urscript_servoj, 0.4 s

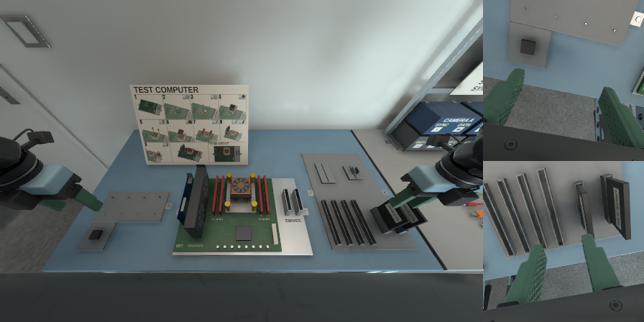R joints 105 87 -79 128 -89 91 -140, 359 -406 151, 0 1 -100, 0 -100 -1, 38. L joints 126 86 -95 134 -85 94 -133, 339 375 177, 0 -1 -100, -1 -100 1, 78. Torso joints 424. Base. Head 0 50. Camera 182 0 523, 64 0 -77, 0 -100 0
servoj([1.8403, 1.5204, -1.3795, 2.2256, -1.5557, 1.5933, -2.4392]) # right
rq_move(167) # right
servoj([2.2056, 1.5034, -1.6576, 2.3304, -1.4782, 1.6394, -2.3167]) # left
rq_move(74) # left
set_torso([0.424])
set_base([0.000, 0.000, 0.0000])
set_head([0.0003, 0.8744])

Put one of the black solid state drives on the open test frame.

servoj([1.8263, 1.5712, -1.3732, 2.1888, -1.5585, 1.5851, -2.5257]) # right
set_base([0.000, 0.000, -0.0001])
set_head([0.0019, 0.8737])
